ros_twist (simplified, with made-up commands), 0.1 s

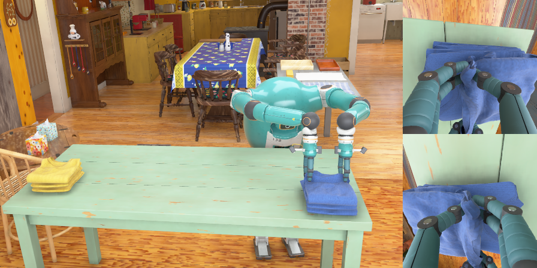R 709 -36 862, 26 -5 -96, -95 18 -26, 3, tips 0 -9 143, 12 11 145, -12 10 146. L 729 104 860, 25 -4 -97, 95 -18 25, 2, tips 0 8 143, 12 -10 145, -12 -13 146. Base. Camera 2243 -514 1661, -94 3 -35, 5 100 -4

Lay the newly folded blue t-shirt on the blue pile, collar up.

right_twist: {linear: {x: -0.034, y: 0.003, z: -0.028}, angular: {x: 0.00, y: 0.14, z: 0.00}}
right_gripper: {position: 0.000}
right_thumb: {thumb_x: 0.000, thumb_y: 0.000, thumb_z: 0.000}
right_index: {index_x: 0.000, index_y: 0.000, index_z: 0.000}
right_middle: {middle_x: 0.000, middle_y: 0.000, middle_z: 0.000}
left_twist: {linear: {x: -0.027, y: 0.007, z: -0.038}, angular: {x: 0.03, y: 0.21, z: 0.00}}
left_gripper: {position: 0.000}
left_thumb: {thumb_x: 0.000, thumb_y: 0.000, thumb_z: 0.000}
left_index: {index_x: 0.000, index_y: 0.010, index_z: -0.004}
left_middle: {middle_x: 0.000, middle_y: 0.000, middle_z: 0.000}
cmd_vel: {linear: {x: 0.000, y: 0.000}, angular: {z: 0.00}}
